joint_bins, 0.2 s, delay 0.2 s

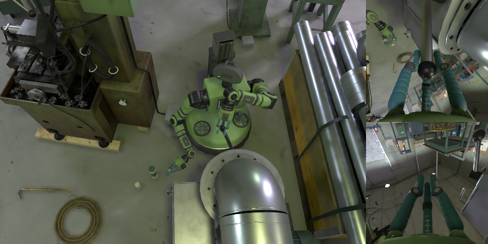R joints -10 29 -16 89 -71 -79 82, 408 -504 297, 46 -89 5, 80 38 -47, 14. L joints 129 -6 -62 72 91 -101 28, 404 -147 826, 51 -29 -81, 76 59 27, 31. Torso joints 208. Camera 1004 -455 2234, -45 7 -89, 21 98 -3

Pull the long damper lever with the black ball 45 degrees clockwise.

128 128 128 127 127 128 129 35 128 128 128 128 128 128 128 1 128
